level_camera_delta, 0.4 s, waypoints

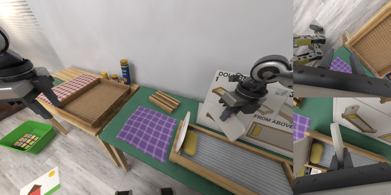R 319 321 244, -1 100 1, 99 1 12, 10. L -312 240 218, 1 100 0, -14 0 99, 45. Base. Camera 482, 0 66 75, 100 0 0

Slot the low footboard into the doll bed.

R500500501500500500490 L500500500 B500500492
